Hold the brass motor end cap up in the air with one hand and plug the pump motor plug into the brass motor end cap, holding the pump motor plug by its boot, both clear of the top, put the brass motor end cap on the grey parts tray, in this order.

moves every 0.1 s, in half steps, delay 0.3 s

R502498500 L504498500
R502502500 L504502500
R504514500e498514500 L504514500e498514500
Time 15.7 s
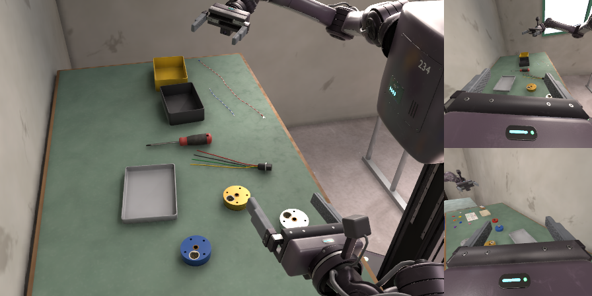C539 R497619513460507409409488539110e601633571 L529622365464507593591523533110e635620318

R504530500e498530500 L504530502e498532500
R502540500e498538500 L504540502e498540500
R502546500e500538500 L504546500e500540500
R502546502e500540500 L504546500e500540500
R504544500e498540500 L504544500e498542500
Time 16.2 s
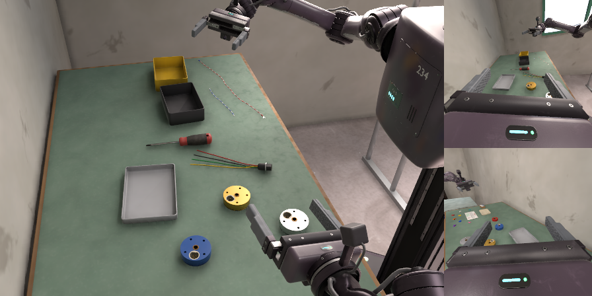C539 R497624513460507409409488539110e601636571 L530627365464507593591523533110e635623318

R504536500e498538500 L504538500e498540500
R502536500e498538500 L504536500e498538500
R502536500e496536500 L504536502e500538500
R502538500e498536500 L504538502e500538500
R502536500e498536502 L504536500e498540500
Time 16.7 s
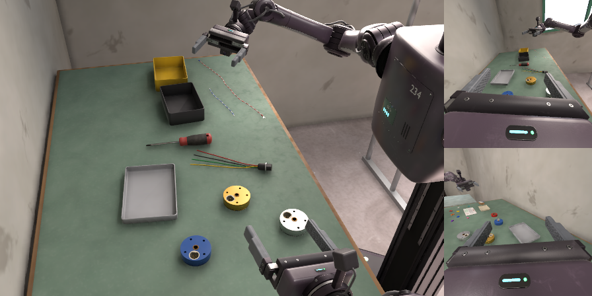C539 R497636513460507409409488539110e602648571 L529639365464507593591523533110e635634318

R504536500e498538502 L504538500e498542500
R504532500e496540500 L504534500e498542500
R502522500e494532500 L504522500e498534500
R502508500
hold
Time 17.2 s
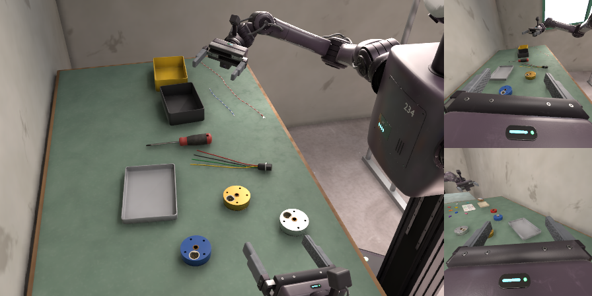C539 R497647513460507409409488539110e602659571 L529650365464507593591523533110e635645318

hold
hold
hold
R506510494504506490500 L500512522498498498500
R510518486510510478460 L495524546494498494482
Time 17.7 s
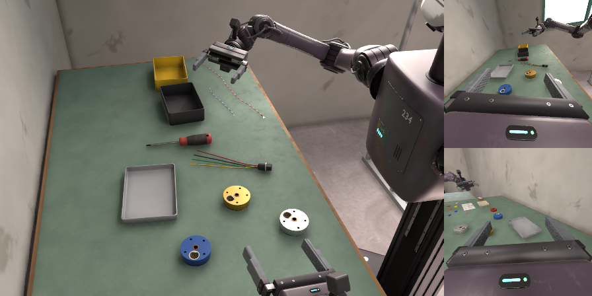C539 R497648513460507409409488539110e601663571 L530652365464507593591523533110e635650318

R516524480514514472460 L493530560492498492500
R516528476517516468460 L489534568492498490500
R516530476517518464500 L489540572492498490500
R518528476517518464460 L487540572490496490500
R520530476517518464460 L489540572490496490500
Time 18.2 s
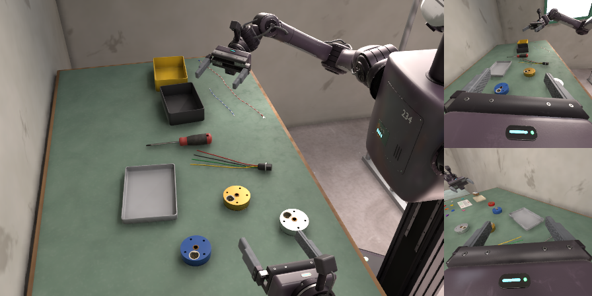C539 R499653509455521413411500546107e603664571 L528657375464513592592520533103e634652319

R520530476519518464466 L489538574490496490500
R520530476519518462500 L487540574490496490500
R522530478517518462500 L487540572490498488500
R522530478517518464500 L489538572490498488500
R522528476517516464500 L489538574490496490500
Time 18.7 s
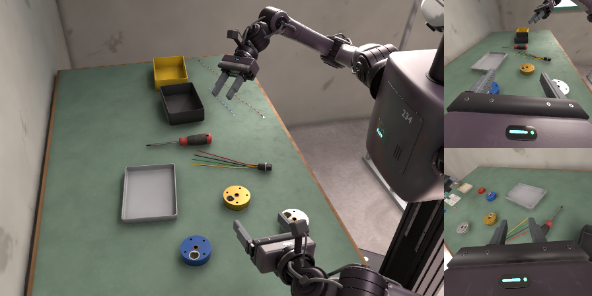C539 R504662502453550427425521563037e601659573 L524668396463524590593514534092e627659321

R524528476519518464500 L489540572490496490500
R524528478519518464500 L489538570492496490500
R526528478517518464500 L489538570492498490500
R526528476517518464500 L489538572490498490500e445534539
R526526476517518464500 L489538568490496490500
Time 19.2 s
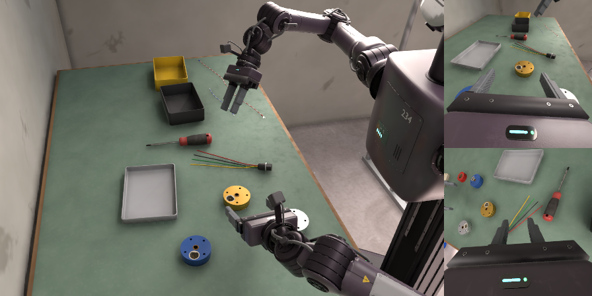C539 R509670496465576445447532578037e594637576 L520680416464536586593507536092e615668326

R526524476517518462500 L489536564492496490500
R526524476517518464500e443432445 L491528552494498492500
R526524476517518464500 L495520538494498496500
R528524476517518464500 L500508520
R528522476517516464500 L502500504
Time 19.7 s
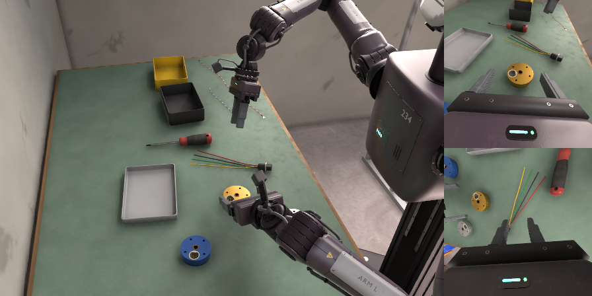C539 R515678490487592463473533591037e583606566 L516690435466546582593501538092e601676337

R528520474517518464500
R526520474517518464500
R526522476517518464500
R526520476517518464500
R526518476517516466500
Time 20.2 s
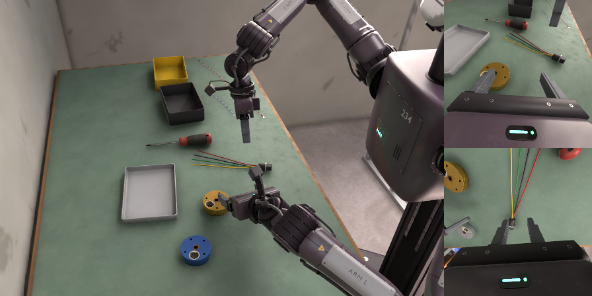C539 R522685483515596478500522597037e568595550 L516692439466548581592501539092e597677340

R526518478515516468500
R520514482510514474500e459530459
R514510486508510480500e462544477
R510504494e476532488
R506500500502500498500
